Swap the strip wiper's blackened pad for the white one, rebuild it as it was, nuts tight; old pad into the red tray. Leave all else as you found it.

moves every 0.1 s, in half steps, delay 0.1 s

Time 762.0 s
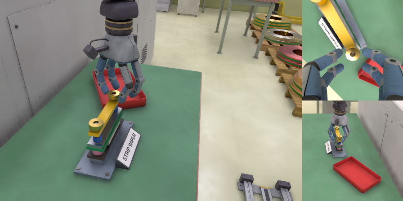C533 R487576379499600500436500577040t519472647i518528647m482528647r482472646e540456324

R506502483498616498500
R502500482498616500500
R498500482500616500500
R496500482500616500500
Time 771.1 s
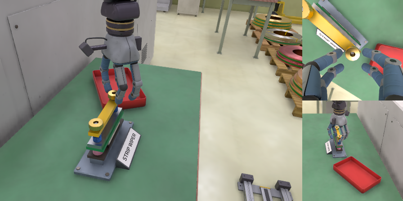C533 R487576378500600500444500583038t519473647i518527646m482527646r482473646e539456324

Rt500504500i500496500m500496500r500504500
Rt500504500i500496500m500496500r500504500
Rt500504500i500496500m500496500r500504500
Rt499500500i500499500m500499500r500501500
Rt500504499i500493498m500494498r500506498
Rt500508497i500487495m500489496r500511496
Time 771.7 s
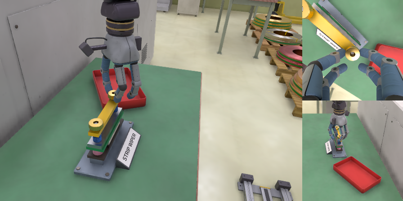C533 R487576378500600500444500583027t518479646i518522647m482520646r482480646e539456324

Rt500511496i500484494m500486495r500514495
hold
R500500502500490500500t500512496i500483494m500492497r500508497
R498500502500478500500m500496499r500504499
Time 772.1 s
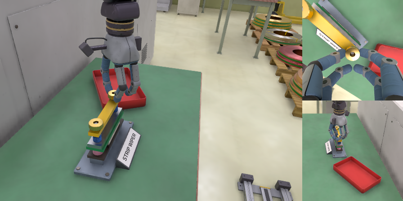C533 R487576378500600500443500582024t518480646i518520646m482507642r482493642e539456324

R496500504500458500500
R493498507500440500500
R491498507502418500500
R487498508502402500500
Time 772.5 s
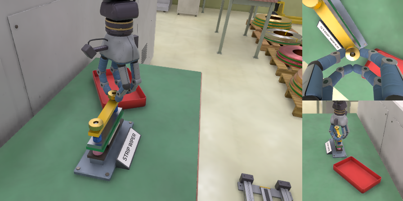C533 R486576379500600500420500560023t519481646i518520646m482507642r482493642e538457325

R487498508502394500500
R485500508500392500500t499510497i500484495m500498499r500502499
R484500504500392502500t499509497i500487496m500499500r500501500
R484500500502392502500m500500501
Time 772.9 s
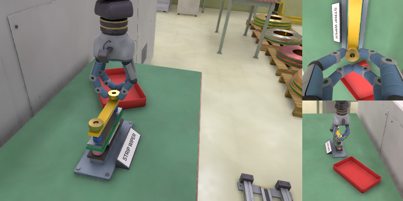C533 R483576380500600500400500500023t520481646i518519646m482507642r482493642e537458326

R484498498502392502500t498509497i500488496m500501500r500499500
R485498494502392500500t498508497i501489497m500501500r500499500
R485498492502392502500t498507498i501491498m500502501r500498501
R488500487500392500500i501490497m500502501r500498501
